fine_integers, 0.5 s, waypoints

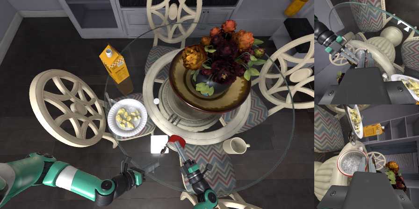R 351 7 111, 37 91 -19, 31 7 95, 7. L 216 25 111, 70 -28 -65, -36 65 -67, 7. Base. Head 42 69. Camera 242 37 801, 27 24 -93, 67 -74 0
35116,677,11131,7565,22366,19534,709,21608,2489,11098,-8193,22564,-7338,657,0,0,0,7316,12000

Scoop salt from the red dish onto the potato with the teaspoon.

35248,669,11207,7074,22090,19553,0,23625,-1548,10222,-8695,22797,-7946,397,-1,2,1,7323,12000
